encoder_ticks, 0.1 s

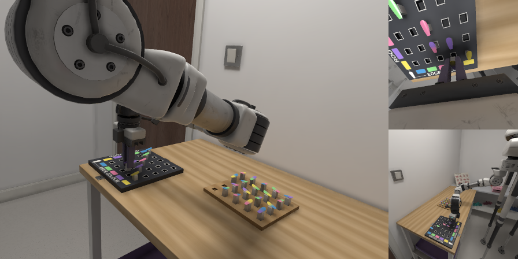R joints 0 67 -91 111 -112 97 105, 487 383 57, 0 0 -100, 7 -100 0, 12. Torso joints 688. Base. Camera 163 -272 382, 64 72 -27, 76 -64 9
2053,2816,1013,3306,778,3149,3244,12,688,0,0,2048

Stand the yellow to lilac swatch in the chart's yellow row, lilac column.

2055,2813,1007,3304,773,3144,3240,9,688,0,0,2048
